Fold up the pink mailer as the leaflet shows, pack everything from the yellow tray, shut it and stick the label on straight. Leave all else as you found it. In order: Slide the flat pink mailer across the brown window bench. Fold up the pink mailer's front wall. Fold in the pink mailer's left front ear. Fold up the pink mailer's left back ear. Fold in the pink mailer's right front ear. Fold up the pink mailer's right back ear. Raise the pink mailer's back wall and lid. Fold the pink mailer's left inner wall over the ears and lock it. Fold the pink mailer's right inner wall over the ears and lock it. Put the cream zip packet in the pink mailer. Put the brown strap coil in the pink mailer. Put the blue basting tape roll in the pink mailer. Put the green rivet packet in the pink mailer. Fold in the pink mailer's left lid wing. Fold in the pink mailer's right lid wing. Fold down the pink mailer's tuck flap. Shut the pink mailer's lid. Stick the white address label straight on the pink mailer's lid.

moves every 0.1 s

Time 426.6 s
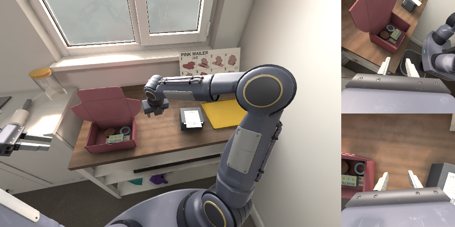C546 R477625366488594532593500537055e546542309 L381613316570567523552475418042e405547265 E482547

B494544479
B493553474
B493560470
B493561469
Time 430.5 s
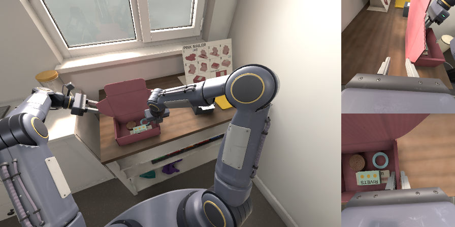C546 R478639366488594532593500536009e543544312 L408623374576557529536500407042e406567295 E482547

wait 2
R501500499500500500497
R501500499500500500497
R501500499500500500497 L501499498
R501500499500500500497 L506499490e506491496
R501500499500500500497 L512499482e509482490
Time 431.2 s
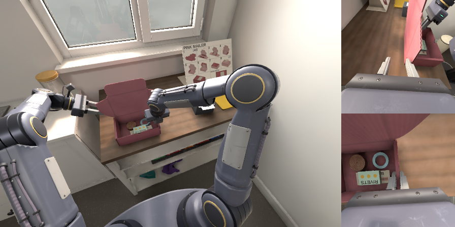C546 R478639366488594532593500536009e543544312 L410623371576557529536500407042e407566294 E482547

R501500499500500500497 L517498481e510480487
L520497484
L523494490
L526490496
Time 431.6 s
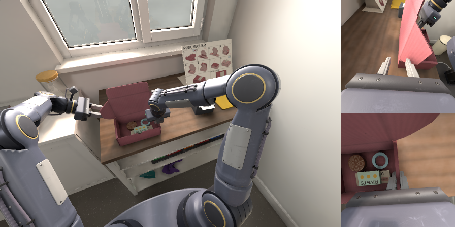C546 R478639366487594532593501536009e543544312 L417622366576558529536500407042e411557288 E482547

L527485502
L525480507
L524476510
L521477510
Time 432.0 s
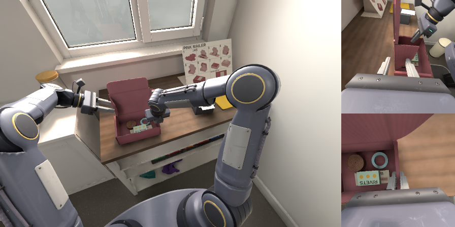C546 R478639367488594532594500535009e543544312 L427614369576558529535500406043e415554286 E482547

L519481509
L516486506
L509492503
hold
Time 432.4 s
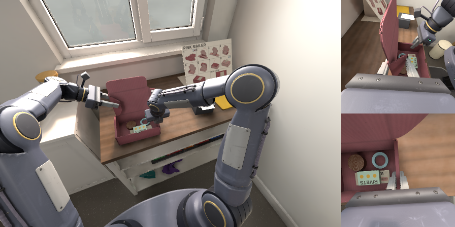C546 R478639366488594532594500535009e542544312 L432609371576558529535500407043e418552286 E482547

L501499500
hold
L501499499
hold
R500499499500499500516 L501499500500500500460
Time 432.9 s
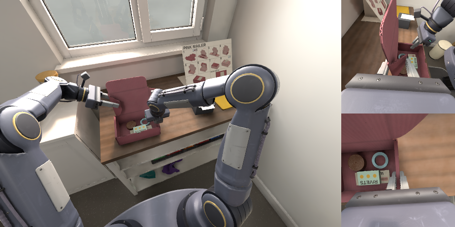C546 R478639366488594532594500535009e542544312 L432609371576557529535500407042e418552286 E482547

L502499502500501500490
L503500504500502500460
L502500503500502500462
R500495500500500500500 L501499500
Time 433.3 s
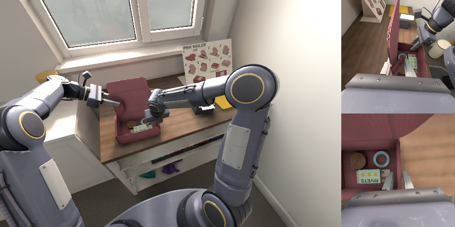C546 R478639366488594532593500536025e542544312 L433609373577558527533500406033e418554288 E482547

R501476500500502500500
R504460501498502501500
R509467505494500506500
R513483511489498511500
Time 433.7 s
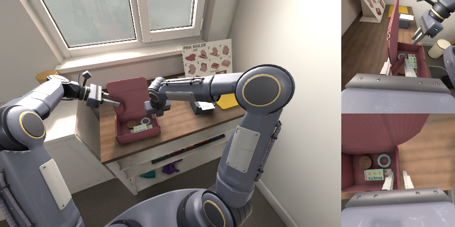C546 R479627368485595529594505534025e548542308 L433609373577558527533500406033e418554288 E482547

R515490514487497513500
R515490514487497513500
R515489514487497513500
R514490513487497513500
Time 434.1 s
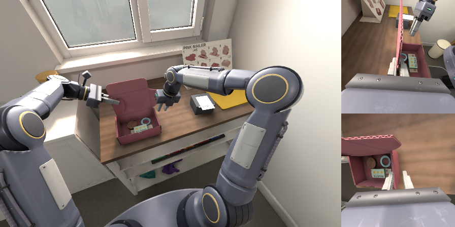C546 R486623374466594509589529535025e556546312 L433609373577558527533500406008e418554288 E482547

R514489513487496513500
R514489513487496513500
R515488514487497513500
R513488515488497512500
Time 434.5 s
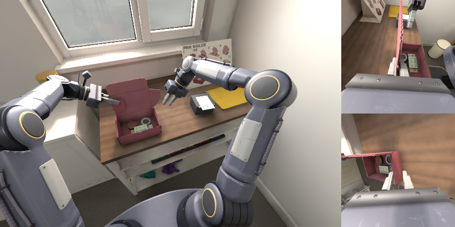C546 R492618380448585488579552531025e561553320 L433609373577558527533500406007e418554287 E482547

R510488524488497511500
R504490533489497510500
R494495539494499506500
R483499540
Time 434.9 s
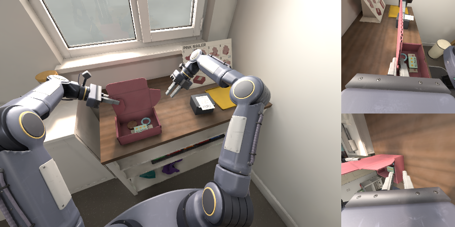C546 R494614394438574474570567525025e558567335 L433609373577558527533500406007e418554287 E482547

R468500524
R458500502
R468499494
R488499497
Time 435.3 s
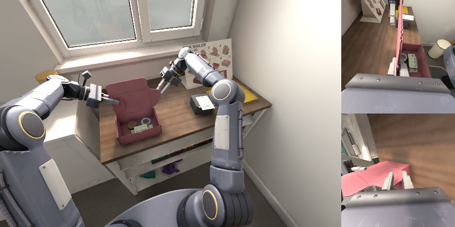C546 R480614399438574475570567525025e547573341 L433609373577557527533500406007e418553287 E482547

R499499499500500500500
hold
hold
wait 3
R499500499
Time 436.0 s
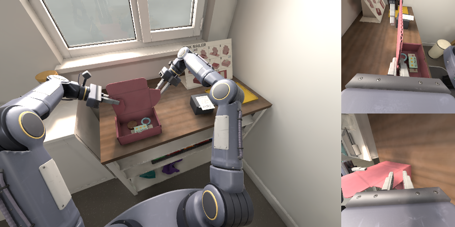C546 R480614399438574474570567524025e546573341 L433609373577557527533500406007e418553287 E482547

hold
hold
hold
R494499494500498500475
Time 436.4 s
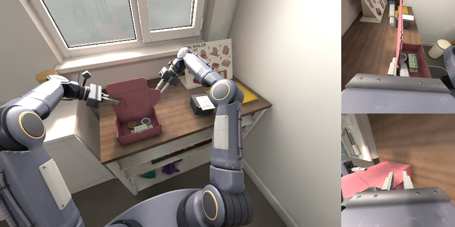C546 R479615399438574474570567525025e546573341 L433609373577557527533500406007e418553287 E482547

R489499489500497500500
R494499485501498501500
R504499483502501502500
R508498478504505504500e532478478
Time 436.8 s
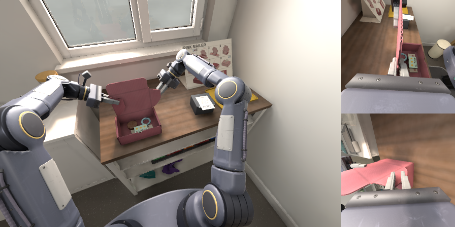C546 R478615392437573475568568527008e549569338 L433609372577557527533500406007e418553287 E482547

R506498473506507506500
R498499469507508507500
R487500469506509507500
R479500475506508506500
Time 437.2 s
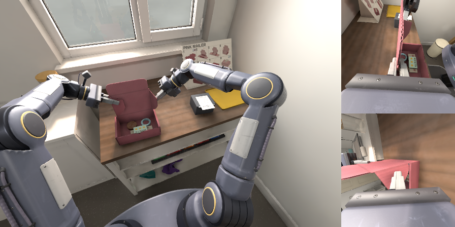C546 R475614381427568492565572525000e562557325 L433609372578558525530500405008e417554288 E482547

R476500483506508506500
R475499491505507506500
R476499497504506506500
R479499501504505505500
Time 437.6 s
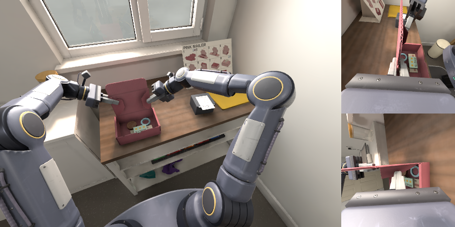C546 R466614379422562505561575523000e563554320 L432609373577558526533500405007e417554288 E482547

R484499504503504504500
R489498504
R497499503 L502499499501500500500
R515499501498496498500 L503499496504500501500
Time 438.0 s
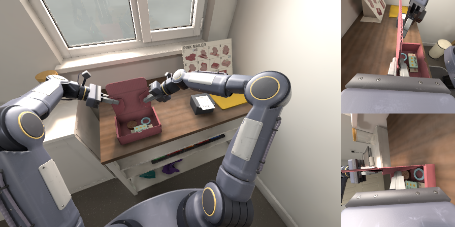C546 R464614380421560507560576523000e562555322 L433609373577557528533501406007e418553287 E482547

R534498500496493494500 L504500493508500503500e505490490
R541492496496492491500 L505500489512500505500
R540485491497493490500 L505501486515501506500
R533476486499496490500 L505503484517501507500
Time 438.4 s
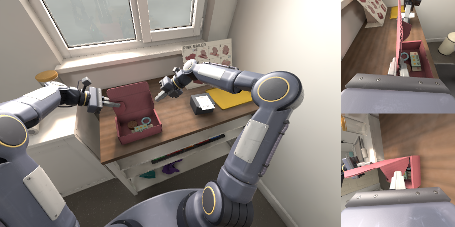C546 R480610378429570496567569526000e565552318 L435610368573557539532522408007e419547279 E482547

R524471483501498490500 L505504485517500506500
R513467479502498489500 L505505485517500506500
R503466478501498489500 L505506485517501507500
R495465478500498490500 L505507486517501507500
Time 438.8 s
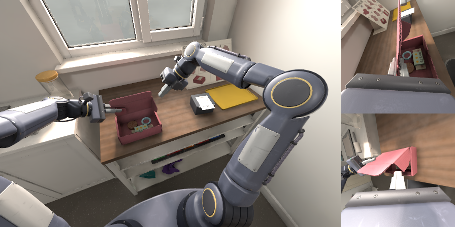C546 R485596370441580496576558529000e563545307 L437612362567551554529548417007e418542268 E482547

R488469477499497491500 L504508487517500507500
R476482478500498492500 L504509488516501506500
R465494479500498493500 L503509489514501506500
R461501480500499494500 L502505493508500504500
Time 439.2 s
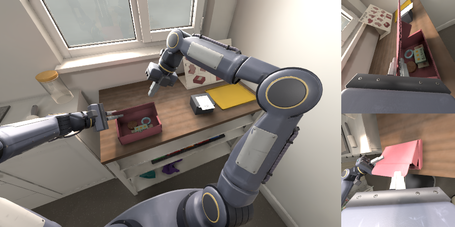C546 R473590361451587494582549531000e557543307 L439615358563544564524568430007e415541261 E482547

R460502480501499495500 L500502497
R460503479501499495500
R460505478500499496500
R460507477500500498500
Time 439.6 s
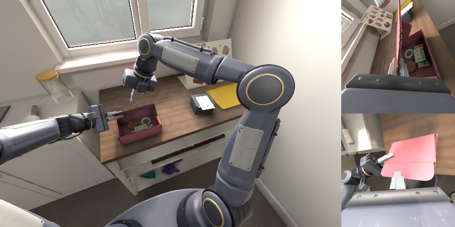C546 R456592352457590494584543533000e547544311 L439616358562544565524568431007e415540260 E482547

R465508479
R479506487e490503506
R493502495
hold
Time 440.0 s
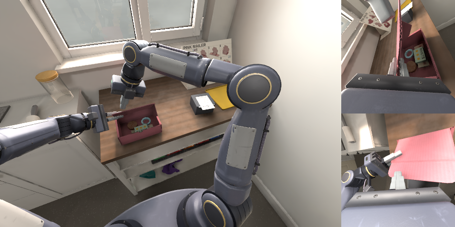C546 R448594347457590495585542532000e542545313 L439616358563544565524568431007e415540260 E482547

hold
R501507496
R503515493
R505522489 L500501499501501500500
